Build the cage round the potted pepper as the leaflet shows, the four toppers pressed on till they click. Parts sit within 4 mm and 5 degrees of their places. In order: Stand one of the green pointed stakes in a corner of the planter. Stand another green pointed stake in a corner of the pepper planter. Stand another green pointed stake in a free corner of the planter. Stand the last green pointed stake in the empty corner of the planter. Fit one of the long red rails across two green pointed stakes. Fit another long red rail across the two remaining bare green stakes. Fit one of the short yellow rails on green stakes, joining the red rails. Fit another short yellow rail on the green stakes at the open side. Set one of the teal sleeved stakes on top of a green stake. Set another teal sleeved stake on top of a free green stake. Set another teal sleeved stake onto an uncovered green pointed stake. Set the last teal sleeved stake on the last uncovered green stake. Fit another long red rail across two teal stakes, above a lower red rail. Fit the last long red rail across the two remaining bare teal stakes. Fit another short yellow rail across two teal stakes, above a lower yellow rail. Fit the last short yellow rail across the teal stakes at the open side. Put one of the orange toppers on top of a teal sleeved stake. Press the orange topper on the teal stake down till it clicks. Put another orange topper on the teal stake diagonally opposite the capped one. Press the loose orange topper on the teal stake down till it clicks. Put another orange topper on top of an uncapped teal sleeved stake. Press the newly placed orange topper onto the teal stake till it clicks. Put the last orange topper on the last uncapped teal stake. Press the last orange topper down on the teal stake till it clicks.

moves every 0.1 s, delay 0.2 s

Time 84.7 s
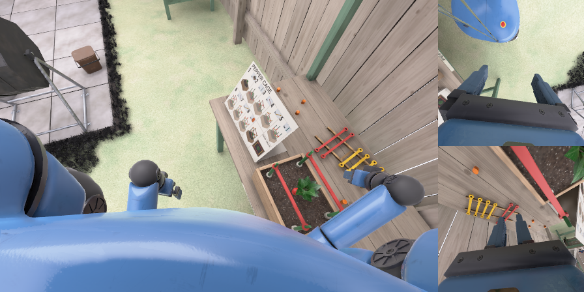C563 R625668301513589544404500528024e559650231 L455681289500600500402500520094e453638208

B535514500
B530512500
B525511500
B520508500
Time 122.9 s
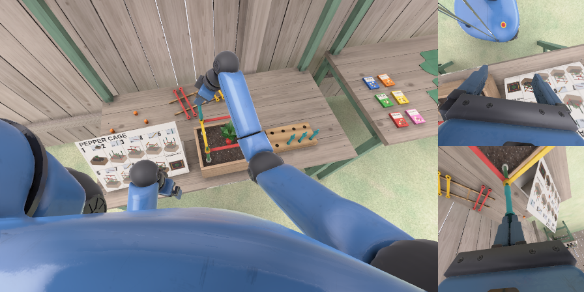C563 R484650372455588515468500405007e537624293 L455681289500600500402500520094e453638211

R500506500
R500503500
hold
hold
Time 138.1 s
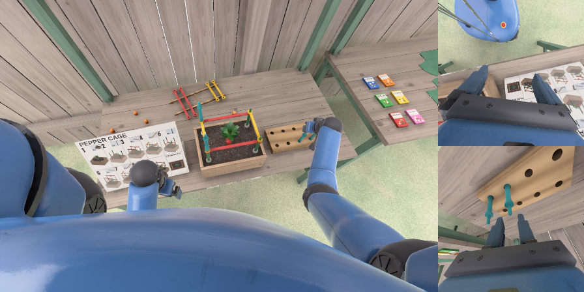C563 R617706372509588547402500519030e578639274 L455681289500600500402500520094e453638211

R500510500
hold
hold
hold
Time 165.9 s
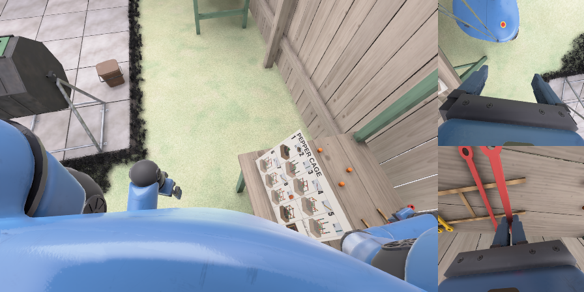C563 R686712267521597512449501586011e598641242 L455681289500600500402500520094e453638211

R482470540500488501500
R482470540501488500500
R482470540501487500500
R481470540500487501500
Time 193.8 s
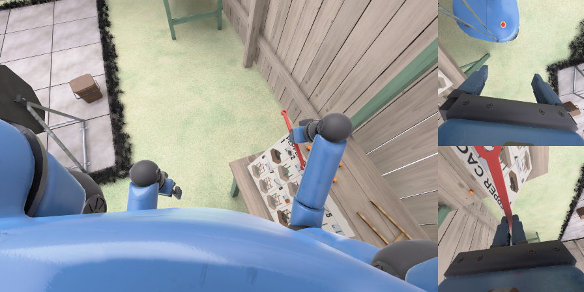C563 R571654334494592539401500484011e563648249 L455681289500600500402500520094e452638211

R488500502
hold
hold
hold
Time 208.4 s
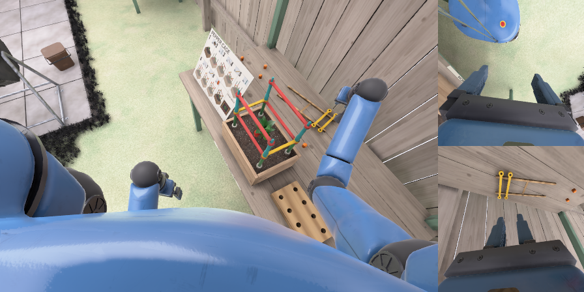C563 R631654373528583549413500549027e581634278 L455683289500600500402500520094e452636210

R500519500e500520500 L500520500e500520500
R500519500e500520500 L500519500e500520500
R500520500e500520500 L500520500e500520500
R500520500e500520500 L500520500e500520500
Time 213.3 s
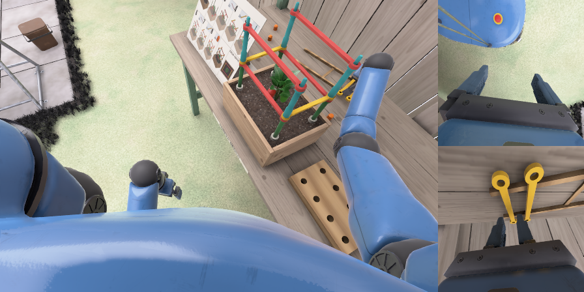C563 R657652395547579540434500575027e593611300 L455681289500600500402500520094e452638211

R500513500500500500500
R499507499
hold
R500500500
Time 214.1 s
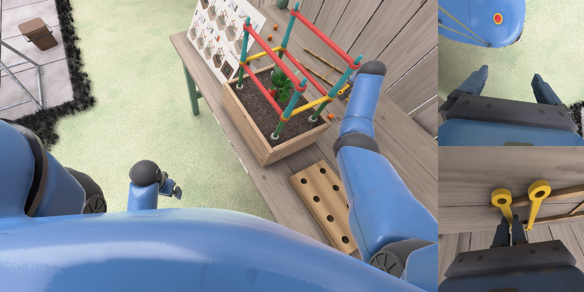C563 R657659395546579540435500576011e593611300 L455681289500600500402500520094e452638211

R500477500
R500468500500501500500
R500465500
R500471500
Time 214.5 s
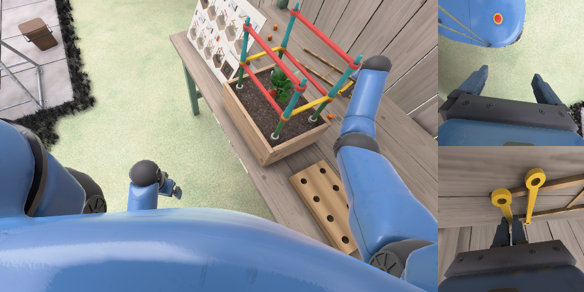C563 R657653395547579540435500576011e593611300 L455681289500600500402500520094e452638211

R500480500
R500489500
hold
hold
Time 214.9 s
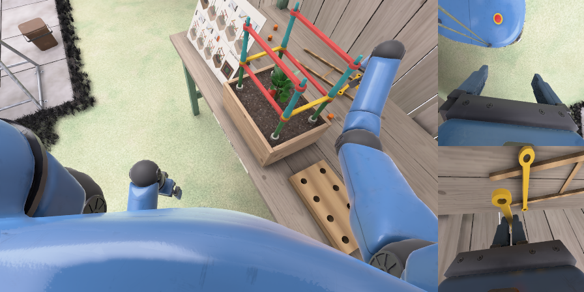C563 R657641395547579540435500576011e594610301 L455681289500600500402500520094e452638211

hold
B497502497
B488509489
L499500499 B475518478
B465525470
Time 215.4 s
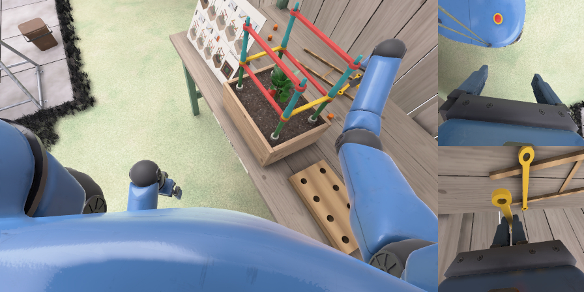C563 R657641395547579540436500576011e594609301 L455681289500600500402500520094e452638211

B462527467
B464525469
B472520475
B485511485
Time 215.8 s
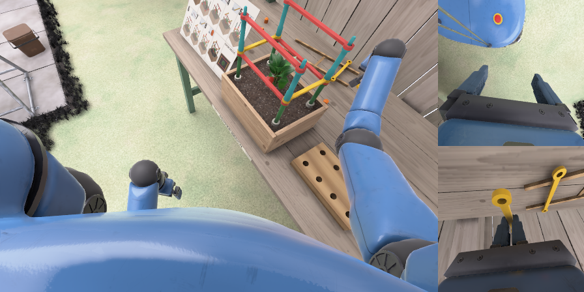C563 R657640395547579540435500576011e594609302 L455681290500600500402500520094e453638211

R502503502499501500500
hold
hold
hold
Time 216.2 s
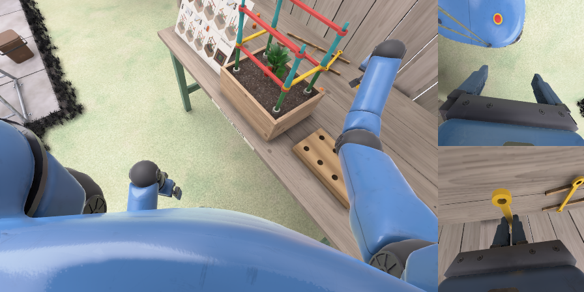C563 R658640395547579540436500577011e595609302 L456681290500600500402500520094e453638211

hold
hold
hold
hold
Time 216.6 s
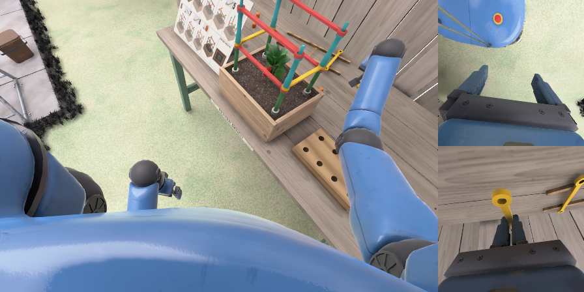C563 R657641395547579539436500577011e594609302 L455681289500600500402500520094e453638211

hold
hold
R499485500
R498471500
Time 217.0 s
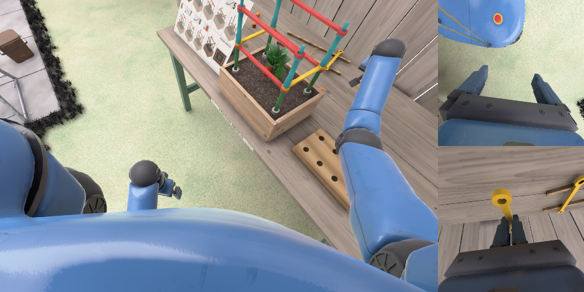C563 R657641394547579539436500577011e594609302 L455681289500600500402500520094e452638211

R496458501
R492450502
R487447503
R483447504
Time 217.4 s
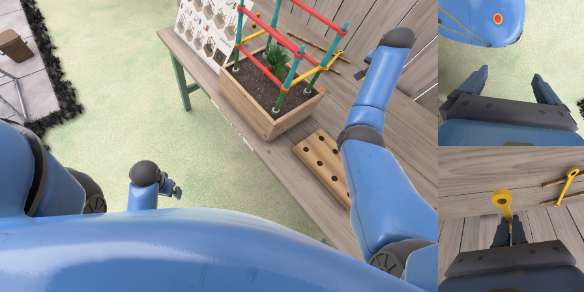C563 R657630395547579539436500577011e594606303 L455681289500600500402500520094e452638211

R479450506500501500500
R474452507
R469455508500501500500
R465458509500501500500
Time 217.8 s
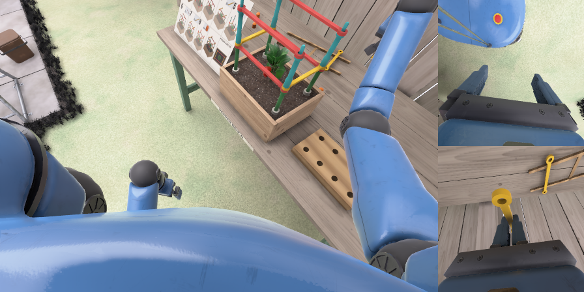C563 R649607397548579539436500577011e593598309 L455681289500600500402500520094e452638211

R461463510500501500500
R459466511500501500500
R457469511500502500500
R455471512
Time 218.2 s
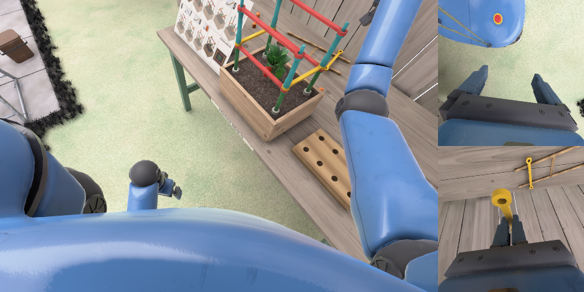C563 R634588401548579539438500578011e586588316 L455681289500600500402500520094e452638211

R454472512500501500500
R454472512
R454472512500501500500
R454472512
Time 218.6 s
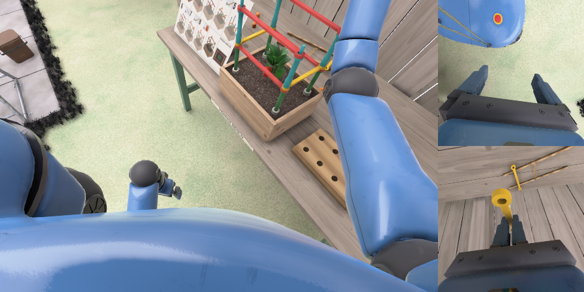C563 R614575406549579537439500579011e575578322 L455681289500600500402500520094e452638211

R453473511500501500500
R452474510500501500500
R451476507500501500500
R449479503
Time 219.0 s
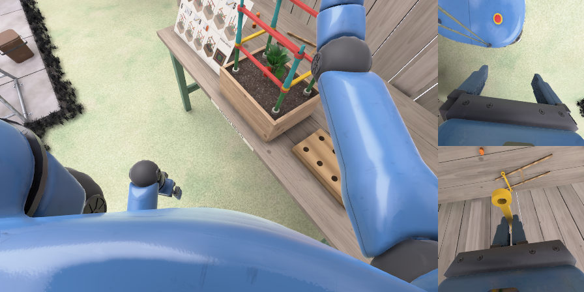C563 R594563412550579536441500581011e562563325 L455681289500600500402500520094e452638211

R448484498501501500500
R447487495500502500500
R447492491
R448495487500501501500
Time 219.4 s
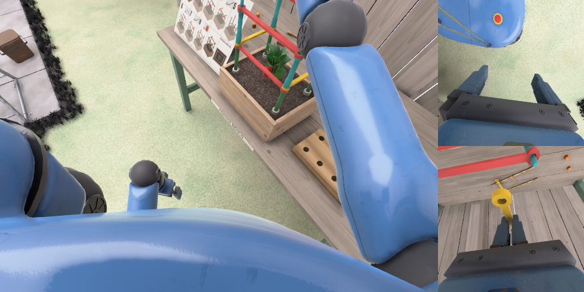C563 R571554413550579536442500581011e549549324 L455681289500600500402500520094e452638211

R450504486
R455511486500501500500
R467524489
R479533493500501500500
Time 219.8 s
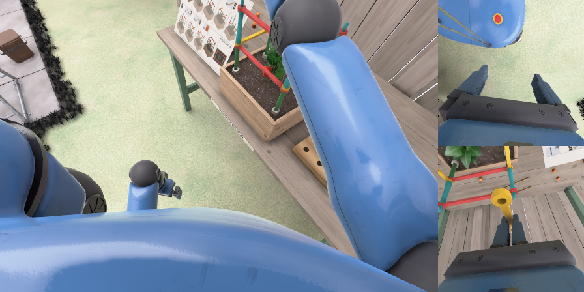C563 R548552409550579535444500583011e536545321 L455681289500600500402500520094e453638211

R491532497
R497524499
R500512500
R500503500
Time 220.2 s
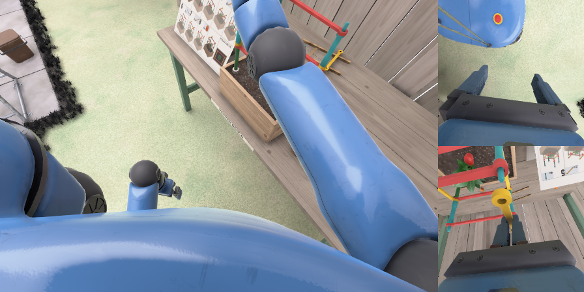C563 R537564405551579534445500583011e530559320 L455681289500600500402500520094e453638211

hold
hold
R500502500499501500500
R500504500
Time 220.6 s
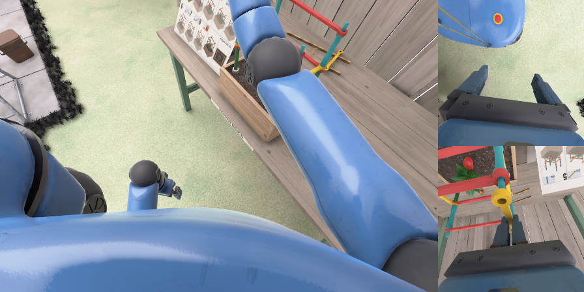C563 R537568405551579534445500583011e530562320 L455681289500600500402500520094e453638211

R500506500
R500509500
R501509500
R500509500
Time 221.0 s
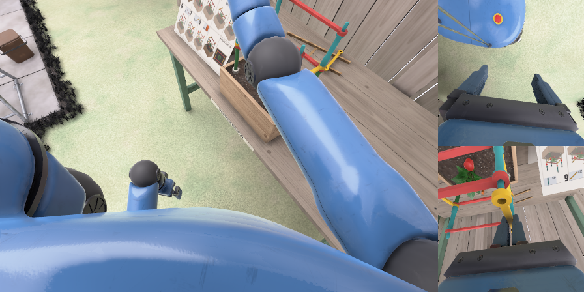C563 R537570405551579533445501584011e530562320 L455681289500600500402500520094e453638211

R500508500
R500506500
R500503500
hold
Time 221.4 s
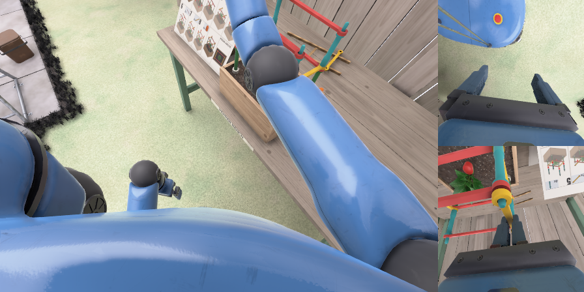C563 R537574405551579533445501584011e530566320 L455681289500600500402500520094e452638211

hold
hold
R500500499500500500510
hold
R500500500
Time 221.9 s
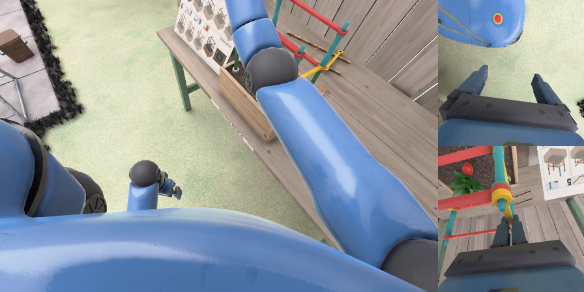C563 R537574405552579533445501584011e530566320 L455681289500600500402500520094e453638211

hold
hold
hold
hold
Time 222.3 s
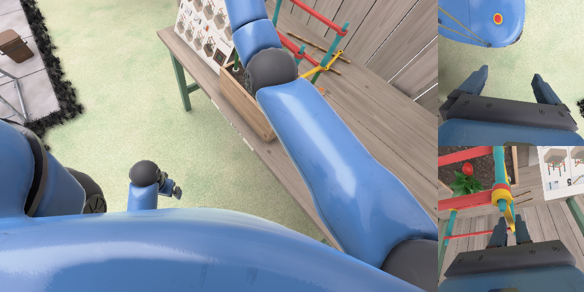C563 R537575405552579533445501584021e530567320 L455681289500600500402500520094e453638211

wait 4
R500499499
hold
hold
R500488500
R501474500
R507463500
R515461501
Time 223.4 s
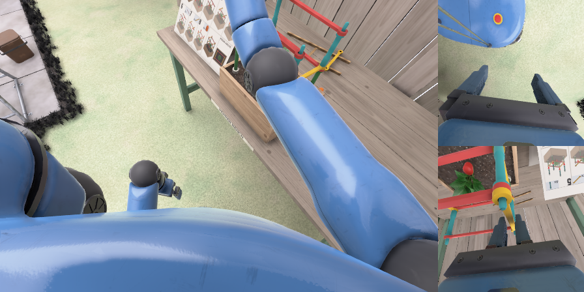C563 R537573405552579533445501584021e530565320 L455681289500600500402500520094e453638211

R527470504499500501500
R539482506
R548492507499500501500
R551498507500500502500
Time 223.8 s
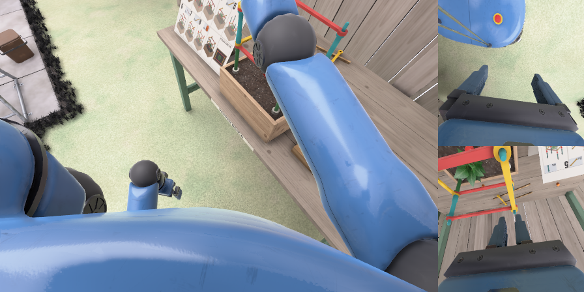C563 R544558406551579533445501584021e534551321 L455681289500600500402500520094e453638211

R552503505500500502500
R551505503499500501503
R551509501499500501500
R551512499499500501500
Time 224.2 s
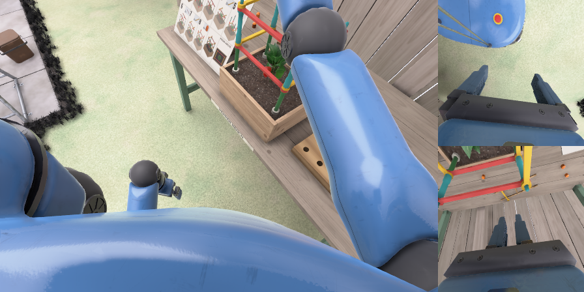C563 R566556409549581532445500584021e546553324 L455681289500600500402500520094e453638211

R550517496499500502500
R548520494
R546523491499500501500
R544525489499500501500
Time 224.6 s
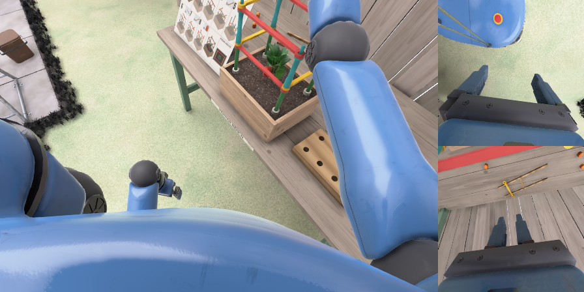C563 R588562408547583531445500584024e560559325 L455681289500600500402500520094e453638211

R543527487499500501500
R541529486499500502500
R541530485
R541530485499500501500
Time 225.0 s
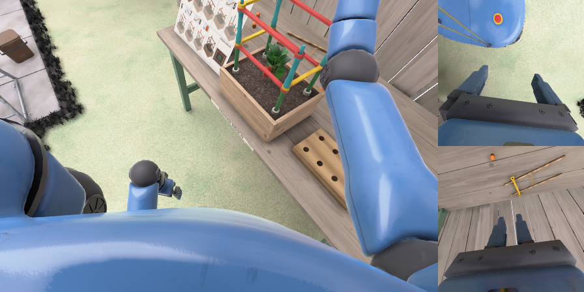C563 R608573403546584530445500584024e572572323 L455681289500600500402500520094e453638211

R540530485499500501500
R540529485499500501503
R541529485499500501500
R541530485499500502500
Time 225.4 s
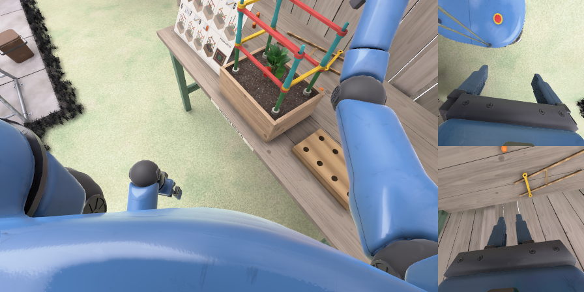C563 R626586397544585529445500584024e583584318 L455681289500600500402500520094e453638211

R541530485499500502500
R540530485499500501500
R538532486499500501500
R536535487499500501500
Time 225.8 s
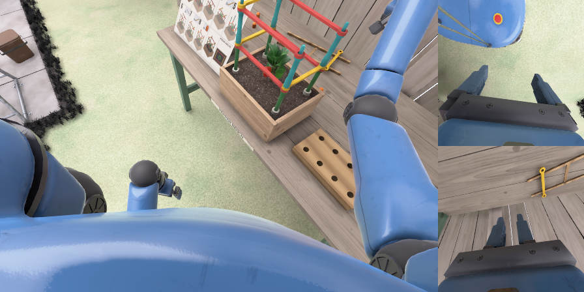C563 R645600390541587527445500583027e593592312 L455681289500600500402500520094e452638211

R531540489
R525543491500500501500
R518545493
R512543495
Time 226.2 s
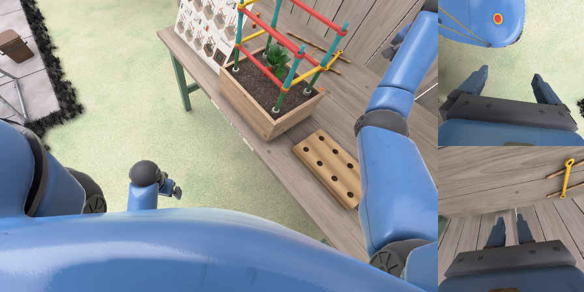C563 R660616384540588526445500583027e601597306 L455681289500600500402500520094e452638211

R505535498
R502523499
R500511499
hold
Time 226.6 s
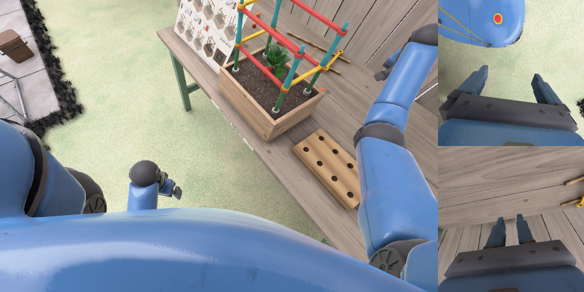C563 R666634382539588526445500583027e602603301 L455681289500600500402500520094e452638211

hold
B501500501
B505496508
B513489520
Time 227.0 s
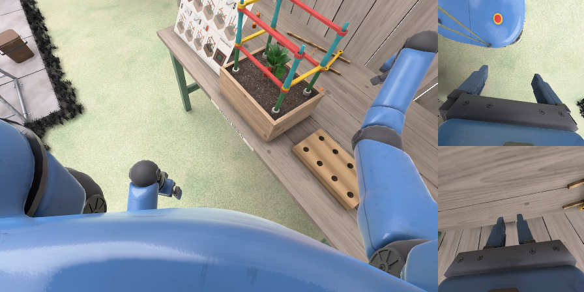C563 R666637382539588526445500583027e602604301 L455681289500600500402500520094e452638211

B522482534
B530477544
B534474549
R501502502499500500500 B534474550
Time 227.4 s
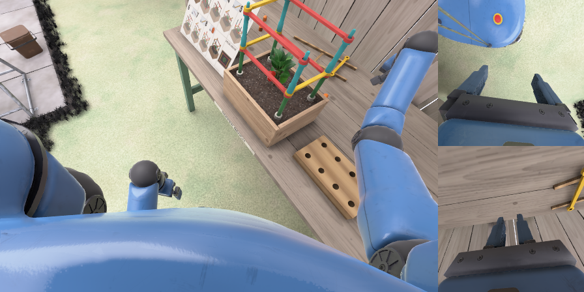C563 R667636382540588527445500583027e602604302 L456681290500600500402500520094e453638212

R500499500 B532476548
B526480540
B518486528
B509493515
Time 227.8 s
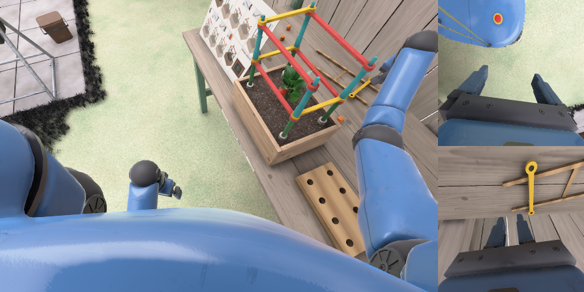C563 R666638382539588526445500583027e601604301 L455681289500600500402500520094e452638210

hold
hold
hold
hold
